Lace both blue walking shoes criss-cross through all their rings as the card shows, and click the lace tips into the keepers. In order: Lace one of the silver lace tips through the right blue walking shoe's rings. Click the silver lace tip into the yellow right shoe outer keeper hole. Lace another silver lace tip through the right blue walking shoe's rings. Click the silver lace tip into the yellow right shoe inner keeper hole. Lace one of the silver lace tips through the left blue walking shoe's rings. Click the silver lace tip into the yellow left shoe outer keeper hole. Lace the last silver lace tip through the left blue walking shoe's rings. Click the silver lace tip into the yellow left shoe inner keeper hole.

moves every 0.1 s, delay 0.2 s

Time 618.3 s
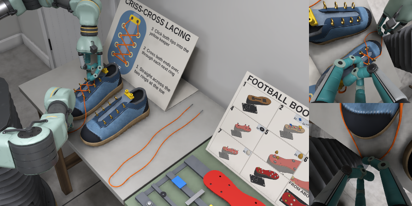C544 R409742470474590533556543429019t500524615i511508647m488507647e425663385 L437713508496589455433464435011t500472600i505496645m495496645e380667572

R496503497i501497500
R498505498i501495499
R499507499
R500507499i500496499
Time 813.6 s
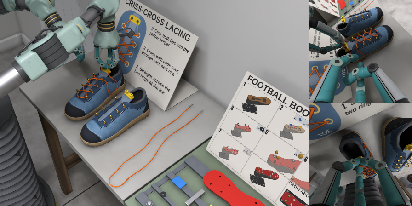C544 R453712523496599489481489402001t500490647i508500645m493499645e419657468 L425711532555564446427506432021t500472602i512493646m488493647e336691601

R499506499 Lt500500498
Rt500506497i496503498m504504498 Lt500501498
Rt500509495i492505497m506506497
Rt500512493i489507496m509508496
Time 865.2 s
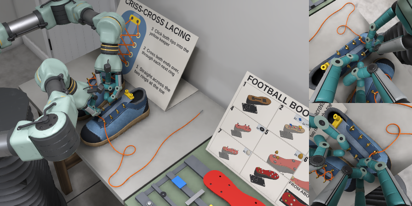C544 R446721474542587526451546426007t500524611i506501645m495501645e436659392 L454716484490586450417465456021t500472601i512493647m488494647e409676561

Lt500500502
hold
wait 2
Lt500500498
L499498498
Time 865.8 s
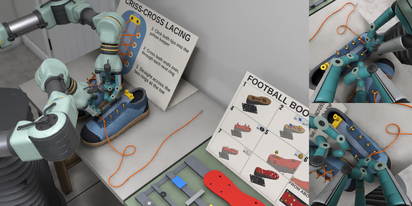C544 R446721474542587526451546426007t500524611i506501645m495501645e436659391 L454716484490586450417465456021t500472603i512493647m488494647e409676561

hold
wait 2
R500499500 Lt500500501
R500499501500500499500 Lt500500502
R501500503
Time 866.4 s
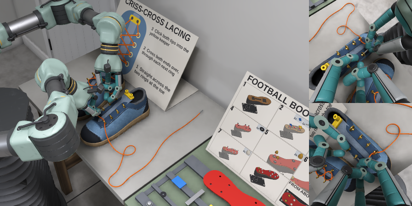C544 R446721474542587526451546426007t500524611i506501645m495501645e436659391 L454715484490586450417465456021t500472601i512493647m488494647e409676561

R501500503502500498500
R501500503504502496500
R501501503507504494500 Lt500500498
R500501502510507491500
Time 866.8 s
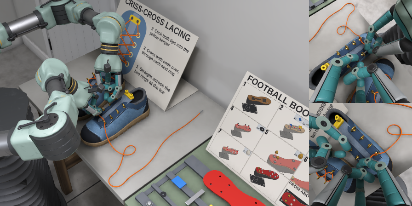C544 R447721475544586527452548427007t500524611i506501645m495501645e436659392 L454715484490586450417465456021t500472603i512493647m488494647e409676561

R499502502512509490500
R499501502512509490500
R499500502510508491500
Lt500500501
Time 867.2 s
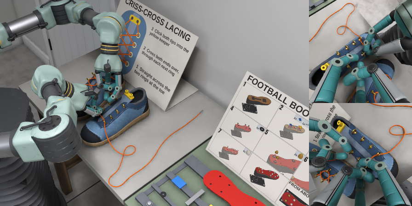C544 R447722476552579531451558435007t500524611i506501645m495501645e437661393 L454715484490586450417465456021t500472601i512493647m488494647e409676561

R499499500503503497500 Lt500500502
hold
hold
hold
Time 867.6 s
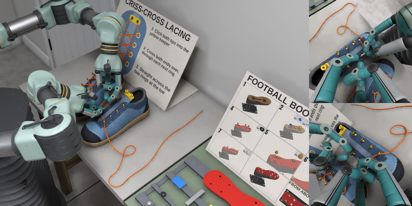C544 R448722477561572534452567444007t500524611i506501645m495501645e437662394 L454715484490586450417465456021t500472601i512493647m488494647e409676561

Lt500500498
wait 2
L497502498
L496505497
L494509495t500500501
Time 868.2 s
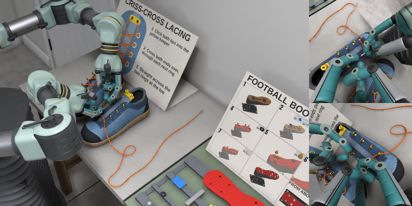C544 R448722477561572534452567444007t500524611i506501645m495501645e437662395 L454715484490586450417465456021t500472600i512493647m488494647e409676561

L493511494t500500502
L493511493
L495509494
L496506495
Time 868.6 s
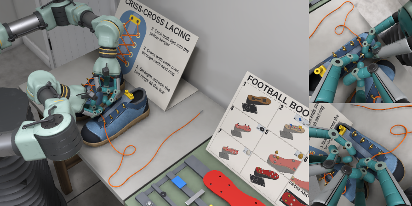C544 R448722477561572534452567444007t500524611i506501645m495501645e437662395 L452719482490586450417465456021t500472602i512493647m488494647e409678561

L497505495t500500498
hold
hold
hold
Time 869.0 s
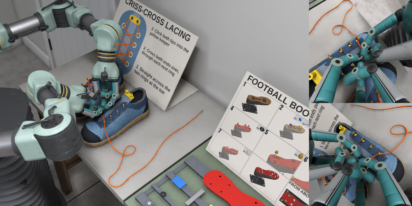C544 R448722477561572534452567444007t500524611i506501645m495501645e437662395 L451721481490586450417465456021t500472601i512493647m488494647e409680561

hold
Lt500500501i490506496m510505496
Lt500500502
hold
Li491505495m511506495
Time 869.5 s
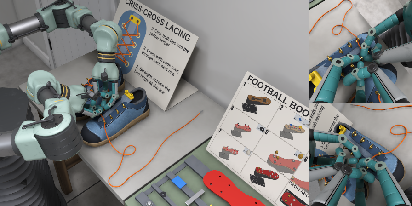C544 R448722477561572534452567444007t500524611i506501645m495501645e437662395 L451722481490586450417465456015t500472601i508496646m492495645e410680561

Li487505492m514507492
Lt500500498i484506490m515507491
Rt500500499i495501497m503501497 Li483505488m517506489
Ri492501496m505501496 Li483504489m517504489
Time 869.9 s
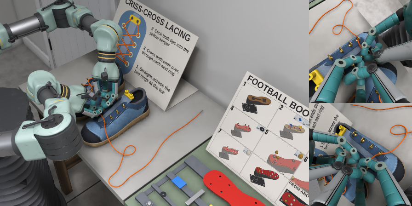C544 R448722477561572534452567444007t500524611i506501645m495501645e437662395 L452722481490586450417465456011t500472602i505499644m494498645e410680561

Ri490501493m506502495 Li482503488m518503488
Ri487501492m510501493 Li481501488m519501488
Rt500500501i485500491m513500492 Lt500500501i486500492m520499488
Ri483499490m517498491 Li493500497m513499494
Lt500500502i494500497m510500495
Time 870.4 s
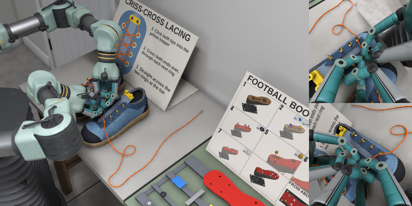C544 R448722477561572534452567444009t500524610i505502643m494503644e437662395 L451722481490586450417465456010t500472600i505499644m494499644e410680561

Li492501496m513500494
Rt500500502i509505501m491505500 Li490501494m515501492
Ri507505500m492504500 Lt500500498i488502493m518501491
Rt500500499i507505500m492504500 Li486502491m519500490
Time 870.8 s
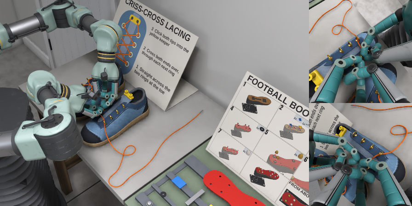C544 R448722477561572534452567444009t500524611i506502644m494503644e437662395 L451721481490586450417465456010t500472602i505498644m495498644e410680561

R499498499i505503502m495503502 Li483503489m519501488
Ri501501502m499501502 Li482503488
Ri499500503m501500503 Li481502488
Ri498499502 Lt500500501
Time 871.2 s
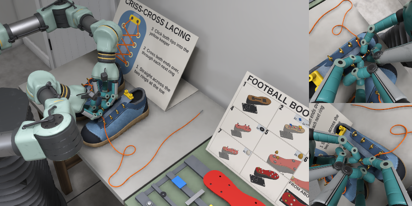C544 R448722477561572534452567444020t500524611i513507644m487507644e437662395 L451722481490586450417465456010t500472601i506498644m496498644e410680561

Rt500500501m502499501 Li481501488
hold
Rt500500502
Rt500500502
Rt500499503
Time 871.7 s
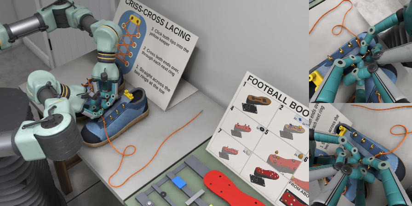C544 R448722477561572534452567444019t500524612i512507647m488507647e437662395 L451722481490586450417465456010t500472601i505497644m496497644e410680561

hold
Rt500500501
R498499499
R496497497 L499498499501500499500
R492494495 L499498499502500497500
R486490491 L499497499505499493500
R482488489 L498497499509498488500e499495501
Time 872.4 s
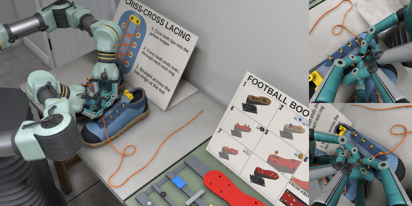C544 R447722477561572534452567444018t500524615i512507647m488507647e437662395 L451722481490586450417465456010t500472601i505497644m496497644e410680561

R481488488 L497497499512497484500
R483490490 L497496498513497481500
R489494493 L497496498513497480500
R494496496 L497496498513497480500
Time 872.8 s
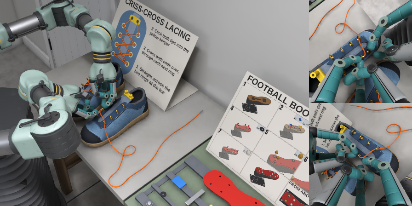C544 R442719474561572534452567444018t500524615i512507647m488507647e436659394 L451721481501590457415478452010t500472602i505497644m496497644e409678562

L497496498513496481500
L497495498513496481500
L497494499512496482500
L497495500511495483500
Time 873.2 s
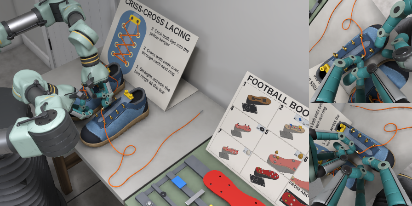C544 R440717473561572534452567444018t500524615i512507647m488507647e436657393 L451721481523593471415505448010t500472601i505497644m496497644e409673561

L496495502508493486500
L495496504505491489500
L495496507502490492500
L494497508500489494500
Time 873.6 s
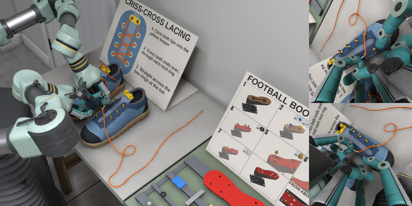C544 R440717472561572534452567444018t500524615i512507647m488507647e436657393 L451719482543589485421528445010t500472601i505497644m496497644e410666558

L495496509498489496500
L495494507497490498500
L496490504
L497487500498497501500
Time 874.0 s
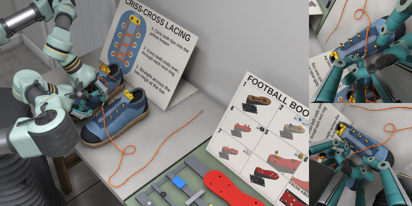C544 R440717472561572534452567444018t500524615i512507647m488507647e436657393 L450718484551586491431535437010t500472601i505497644m496497644e409664558

R502497500500500502500 L500488498497500506500
R505494500500500505500 L503491496494502512500
R510490501500500509500e499502484 L506494496491504516500
R512487502500500512500 L507496495489505519500
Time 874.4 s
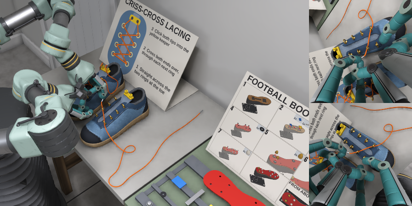C544 R440717473561572534451567444018t500524615i512507647m488507647e436657393 L449715485550586491434532432010t500472601i505497644m496497644e408663559

R514485503500501514500 L507497496488506519500
R514484503501501515500 L507497496488506520500
R515484503501501515500 L508497496488506520500
R515484502501500514500 L508497495488505520500
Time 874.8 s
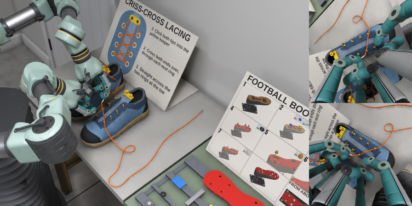C544 R444714473552579533443560444018t500524615i512507647m488507647e435657388 L451714484532593480427510433010t500472602i505497644m496497644e408667561

R514486502500500513500 L508498495489505520500
R512488502500500512500 L508498495489505519500
R507491501 L507498496490505517500
L505498496492504513500
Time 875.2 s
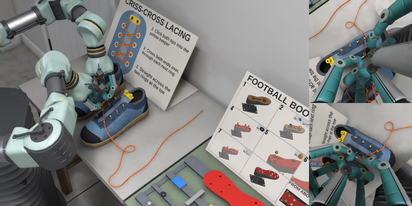C544 R448710474540586533435552445018t500524615i512507647m488507647e435658385 L453714482511594468423487437010t500472601i505497644m496497644e410671559

R500497500 L503498497495503508500
L501498498497501504500
hold
hold
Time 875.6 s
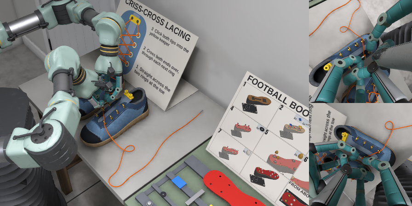C544 R450708474532589533430546445018t500524615i512507647m488507647e435659385 L455713481490590457424465444010t500472601i505497644m496497644e413673556

hold
R499499499500500501500
hold
hold
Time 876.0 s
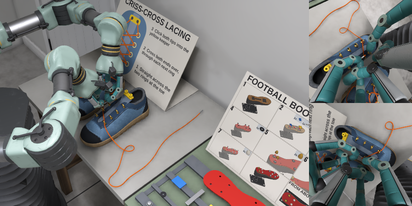C544 R450708475532589533430546445018t500524615i512507647m488507647e435659385 L455713480489589456425464445010t500472601i505497644m496497644e413673555

hold
R500501500502500497500
R501504501505500494500
R502508502508501491500
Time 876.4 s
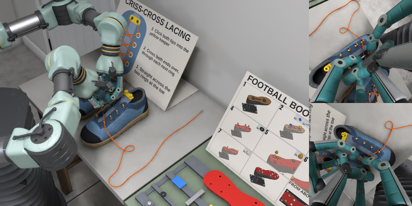C544 R450708474531589533430545445018t500524615i512507647m488507647e435659385 L455713480489589456425464445010t500472601i505497644m496497644e413673555

R503510503510501489500
R503511503509500490500
R502510503507500492500
R501508502
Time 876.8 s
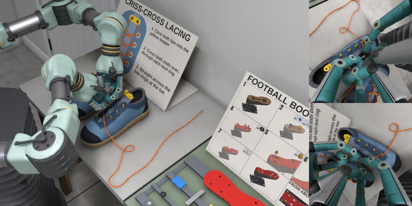C544 R452711476540582540435557450018t500524615i512507647m488507647e436662383 L455713480489589456425464445010t500472602i505497644m496497644e413673555

R500505502
R500502501
hold
hold
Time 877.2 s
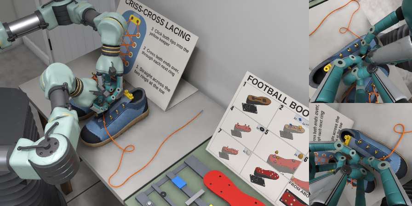C544 R453713477545578544438562452018t500524615i512507647m488507647e436667381 L455713480489589456425464445010t500472601i505497644m496497644e413673555

hold
hold
R499500499
hold
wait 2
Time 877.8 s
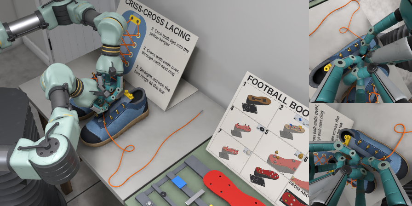C544 R453714477545578544438562452018t500524615i512507647m488507647e437667382 L455713480489589456425464445010t500472602i505497644m496497644e413673555

hold
Ri492495497m508496497
Ri491494496m510495496
hold
R499498500i492495496m510495496
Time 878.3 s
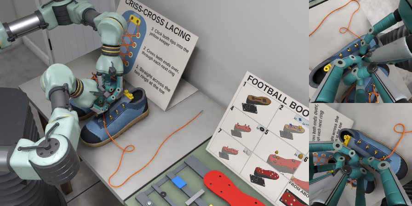C544 R453714476544578544438562452016t500524615i510506646m490506646e437667381 L455713480489589456425464445010t500472601i505497644m496497644e413673555

R499498500i487494493m514494493
Ri484494491m515494491
Ri483495489m517495489
Ri482497489m518496489
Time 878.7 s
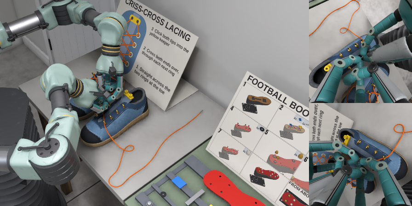C544 R453714476544578544438562452010t500524615i507502645m494502645e437667381 L456713481489589456425464445011t500472601i505496644m496496644e413673555

Ri481498489m519498489
hold
hold
hold
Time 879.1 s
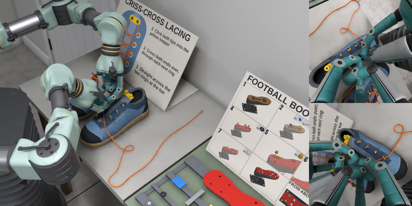C544 R453714476544578544438562452008t500524615i506501644m495501644e437667381 L456713481489589456425464445011t500472601i505496644m496496644e413673555

Rt500500497i507504502m493504502 L498499499
hold
Rt500500498i507504502m492505502
Ri504502501m494503501
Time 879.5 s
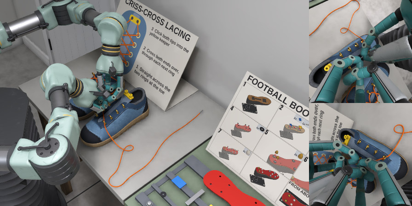C544 R453714476544578544438562452008t500524615i505502645m495502645e437667381 L456713481489589456425464445012t500472601i505495644m496495645e413673555

Rt500500502m498501501
hold
Rt500499502
hold
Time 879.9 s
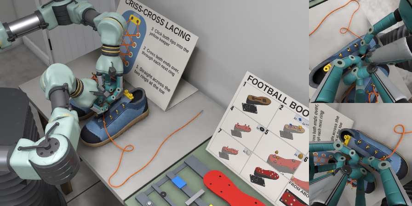C544 R453714477545578544438562452019t500524614i512506646m488507647e437667382 L455713480489589456425464445012t500472601i505496644m496496644e413673555

hold
hold
R499497499
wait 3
R499499500
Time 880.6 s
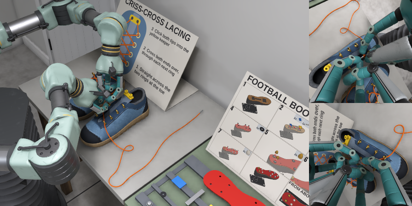C544 R453713476545578544438562452018t500523614i512506646m488507647e437667381 L455713481489589456425464445012t500472601i505496644m496496644e413673555

hold
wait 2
Ri490495497m508495497
Rm510494496
Ri492496497
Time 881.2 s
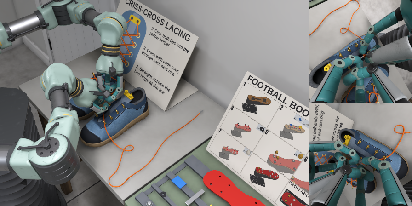C544 R453713477545578544438562452018t500523614i512506646m488507647e437667382 L455713481489589456425464445012t500472601i505496644m496496644e413673555

hold
Ri493497496m506498496
Ri491496494m509497494
Rt500501497i488495492m511497492
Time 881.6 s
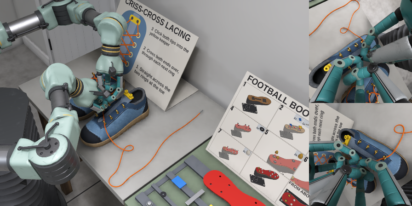C544 R453713477544578544438562452008t500524614i506502645m495502645e437667382 L455713481489589456425464445012t500472601i505496644m496496644e413673555

Ri485495491m514496491
Rt500500497i484496490m516497490
Ri483497490m518497489
hold
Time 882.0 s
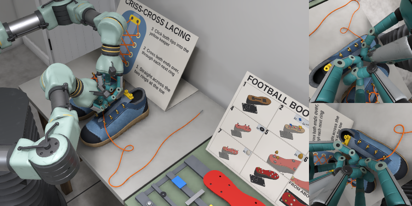C544 R453713476544578544438562452008t500524612i505501644m495501644e437667381 L455713481489589456425464445012t500472601i505496644m496496644e413673555

hold
Li507496501m493496501
Li509495501m491495501
Lt500500501i508495500m492495500
Li507496501m493496501
